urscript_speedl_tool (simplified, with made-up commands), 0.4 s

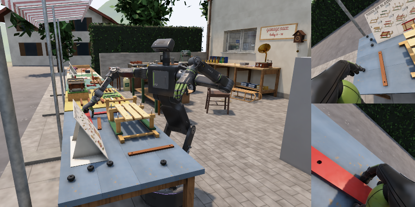R -587 577 1761, -1 100 0, -93 -1 -37, 55, tips 14 12 124, 24 82 126, 6 82 125, -10 40 66, -21 39 60. L 157 281 1272, 0 100 0, 69 0 72, 96, tips 15 12 123, 21 -106 124, 4 -106 125, -13 -107 122, -28 -104 102. Base. Camera 592, 0 25 97, 100 0 0

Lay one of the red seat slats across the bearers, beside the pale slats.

right: speedl(in_tool([0.000, -0.001, -0.001, 0.00, 0.00, 0.00]), a=5)
right: rq_move(138)
right: set_thumb([0.001, 0.016, 0.002])
right: set_index([0.000, -0.014, 0.000])
right: set_middle([0.000, -0.013, 0.000])
right: set_ring([0.000, 0.000, 0.000])
right: set_little([0.000, 0.000, 0.000])
left: speedl(in_tool([-0.001, 0.001, 0.000, 0.00, 0.00, 0.00]), a=5)
left: rq_move(0)
left: set_thumb([0.000, 0.000, 0.000])
left: set_index([0.000, 0.000, 0.000])
left: set_middle([0.000, 0.000, 0.000])
left: set_ring([0.000, 0.000, 0.000])
left: set_little([0.000, 0.000, 0.000])
set_base([0.000, 0.000, 0.000])
